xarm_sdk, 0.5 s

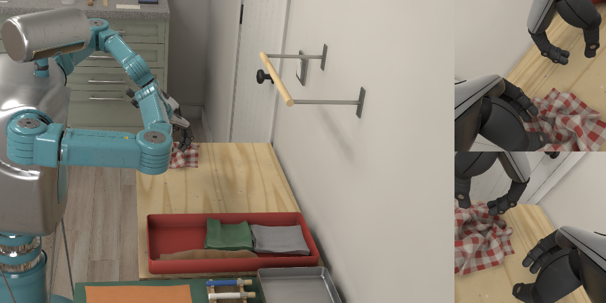R 485 95 103, 0 0 -100, 89 46 0, 28, tips 15 26 124, 21 68 125, 4 69 125. L 465 225 104, 0 0 -100, -97 24 0, 28, tips 15 -26 124, 21 -68 125, 4 -68 125. Base. Camera 318 -1665 1019, 17 87 -46, 99 -15 8
right.set_servo_cartesian([485.2, 95.3, 102.6, -179.9, 0.0, 117.6])
right.set_gripper_position(245)
right.move_thumb(15.2, 25.7, 124.3)
right.move_index(21.2, 68.2, 125.2)
right.move_middle(4.1, 68.6, 125.1)
left.set_servo_cartesian([464.8, 225.0, 104.3, -179.9, 0.2, -103.9])
left.set_gripper_position(244)
left.move_thumb(15.0, -25.7, 124.4)
left.move_index(21.3, -68.1, 125.2)
left.move_middle(4.1, -68.4, 125.1)
base.move(0.0, 0.0, 0.0)

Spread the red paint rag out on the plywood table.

right.set_servo_cartesian([485.1, 94.9, 102.7, -179.9, 0.0, 117.6])
right.set_gripper_position(246)
right.move_thumb(15.4, 25.7, 124.3)
right.move_middle(4.2, 68.7, 125.1)
left.set_servo_cartesian([464.7, 224.6, 104.4, -179.9, 0.2, -103.9])
left.set_gripper_position(245)
left.move_thumb(15.1, -25.5, 124.5)
left.move_index(21.3, -67.8, 125.2)
left.move_middle(4.1, -68.5, 125.1)
base.move(-56.6, 71.5, -0.1)
